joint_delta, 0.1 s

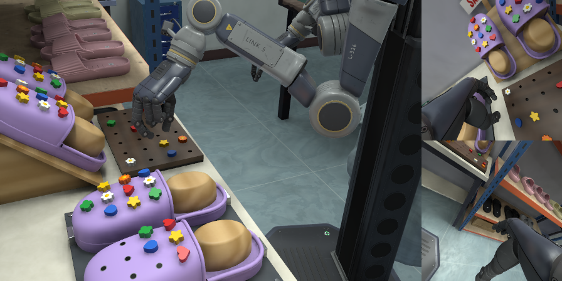R joints 85 -39 16 122 47 -91 -101, 139 -288 12, 0 0 -100, 100 0 0, 96, tips 15 -12 123, 21 106 124, 4 106 125, -13 107 122, -28 104 102. L joints 2 17 -21 102 -23 -93 41, 488 173 102, -3 5 -100, -88 -48 0, 23, tips 15 -28 124, 24 -66 125, 6 -66 125, -10 -40 67, -21 -39 60. Torso joints 629. Base. Camera 456 934 523, -8 -86 -51, -100 9 1

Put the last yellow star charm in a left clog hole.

L454487476483498523552500t500500500i500500500m500500500r500500500l500500501 B500500500
